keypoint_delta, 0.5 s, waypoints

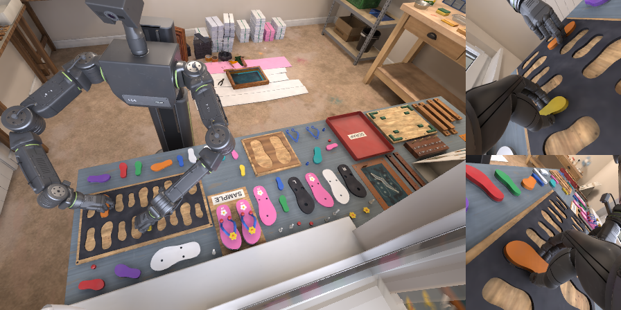R -491 910 368, 1 100 -3, 96 0 29, 31, tips 13 17 105, 20 60 105, 5 60 105, -8 35 52, -18 33 47. L -297 910 299, 0 100 -1, 95 0 30, 19, tips 13 -23 104, 20 -55 105, 5 -54 106, -8 -35 52, -18 -34 47. Base. Camera 1678, 4 81 59, 100 -5 0

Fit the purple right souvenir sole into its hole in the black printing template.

R482429541497499489505500515t500496500i500505500m500505500r500499503l501499502 L560429505513501516490501484t500508500i500491500m500491500r500501503l500501502 B500500500
